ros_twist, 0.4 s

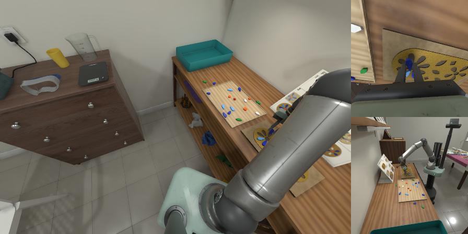R 492 -213 56, -25 12 -96, -44 -90 0, 18. Base. Camera -1 177 641, 52 21 -82, 38 -93 0

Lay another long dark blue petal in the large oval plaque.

twist: {linear: {x: -0.009, y: -0.013, z: -0.029}, angular: {x: 0.00, y: 0.00, z: 0.05}}
gripper: {position: 0.014}
cmd_vel: {linear: {x: 0.000, y: 0.000}, angular: {z: 0.000}}
